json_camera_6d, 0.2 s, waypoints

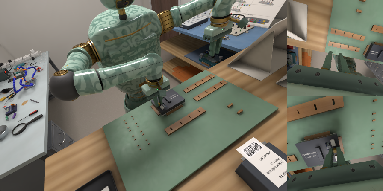R 70 33 641, 19 71 68, -86 45 -23, 12. L 326 -201 632, 20 71 68, -86 46 -23, 20. Base. Camera 533, -20 -70 -68
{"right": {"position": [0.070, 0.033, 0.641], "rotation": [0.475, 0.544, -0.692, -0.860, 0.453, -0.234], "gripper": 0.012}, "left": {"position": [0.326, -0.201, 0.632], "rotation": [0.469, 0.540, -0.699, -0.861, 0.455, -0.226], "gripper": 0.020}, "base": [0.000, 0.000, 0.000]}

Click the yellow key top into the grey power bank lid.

{"right": {"position": [0.070, 0.037, 0.643], "rotation": [0.475, 0.545, -0.691, -0.860, 0.452, -0.235], "gripper": 0.000}, "left": {"position": [0.327, -0.201, 0.632], "rotation": [0.469, 0.541, -0.698, -0.861, 0.456, -0.225], "gripper": 0.020}, "base": [0.000, 0.000, 0.000]}
